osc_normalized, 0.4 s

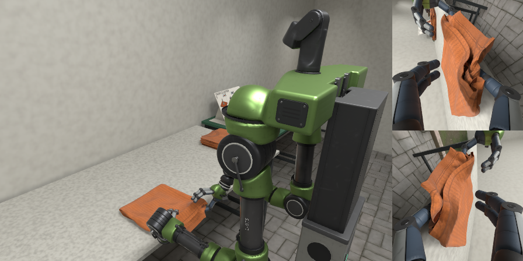R 452 -87 856, 39 85 -37, 16 33 93, 66, tips 0 -42 145, 12 41 146, -12 41 147. L 457 80 856, 43 -82 -37, -17 33 -93, 65, tips 0 42 145, 12 -41 147, -12 -41 147. Base. Camera -210 822 1670, 56 -74 -36, -79 -61 3

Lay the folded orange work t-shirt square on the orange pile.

[0.037, -0.022, -0.004, 0.020, -0.013, 0.000, 0.09, 0.000, 0.024, 0.000, 0.000, -0.023, 0.000, 0.000, -0.018, 0.000, 0.039, 0.024, -0.003, -0.028, -0.009, 0.000, 0.06, 0.000, -0.014, 0.000, 0.000, 0.011, 0.000, 0.000, 0.011, 0.000, 0.000, 0.000, 0.000]
